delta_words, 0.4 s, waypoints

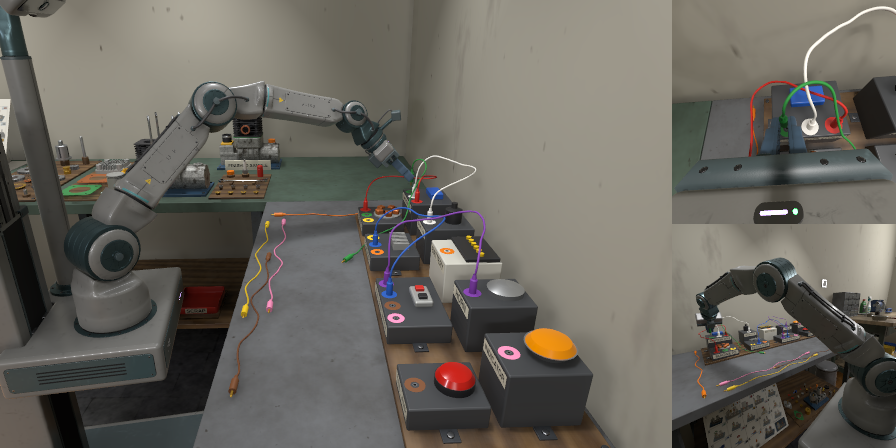R 196 350 1228, 71 71 3, 4 -1 -100, 10. Camera 495, 0 37 93, 100 0 0

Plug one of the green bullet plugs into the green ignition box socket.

R down 10 near 2 tipaway 0 close 10
